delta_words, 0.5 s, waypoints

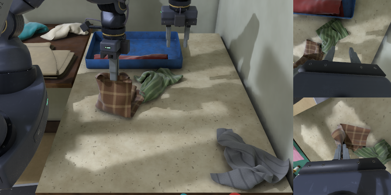R -98 490 786, -3 99 -15, 19 16 97, 4. L 102 449 927, 0 100 0, 100 0 -1, 46. Base. Camera 611, 0 59 81, 100 0 0

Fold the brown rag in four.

R right 8 down 25 away 46 tipnear 5 tipleft 1 close 1 L right 0
